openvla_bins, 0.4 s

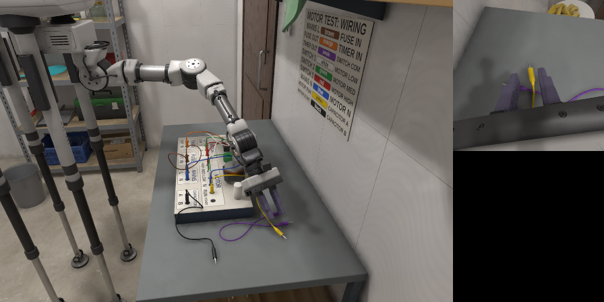R 141 178 838, 39 91 -15, -83 28 -48, 30. Base. Camera 636, -1 -87 -50

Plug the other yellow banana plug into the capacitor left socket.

135 160 135 133 126 131 55 128 128 128
